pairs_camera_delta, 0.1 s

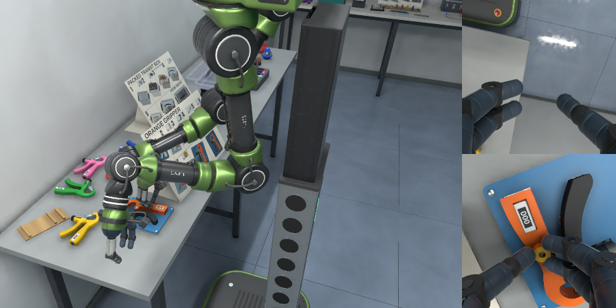R -294 175 1459, -4 83 56, -55 45 -71, 7, tips 0 -12 145, 12 11 146, -12 12 146. L -285 252 1047, -2 81 58, -22 57 -79, 33, tips 0 26 146, 12 -24 146, -12 -24 146. Base. Camera 1035, 3 -82 -57

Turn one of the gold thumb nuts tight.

R: position x=+2 y=+0 z=-1 rotation rx=-1.0 ry=+28.2 rz=+19.0 grip=-7 thumb thumb_x=+0 thumb_y=+12 thumb_z=-5 index index_x=+0 index_y=-8 index_z=-3 middle middle_x=+0 middle_y=-10 middle_z=-4 | L: position x=+0 y=+0 z=+0 grip=-1 thumb thumb_x=+0 thumb_y=+0 thumb_z=+0 index index_x=+0 index_y=+0 index_z=+0 middle middle_x=+0 middle_y=+0 middle_z=+0 | base forward=+0 left=+0 turn_left=+0.0
